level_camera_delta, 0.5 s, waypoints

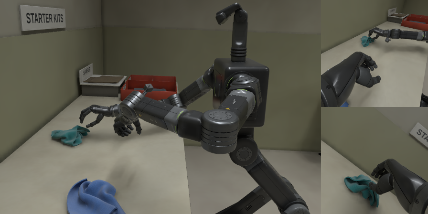R -355 510 1358, -69 71 -12, -70 -70 -13, 22, tips 15 28 124, 21 65 126, 4 65 125, -12 65 122, -27 68 110. L -87 420 1059, 34 82 46, 81 0 -59, 26, tips 15 -27 125, 21 -67 125, 4 -67 125, -12 -68 121, -27 -70 109. Base. Camera 602, 1 29 96, 100 -4 0

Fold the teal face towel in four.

R449531483500500500499t500500500l500500500 L500500500t500500500i500500500m500500500r500500500l500500500
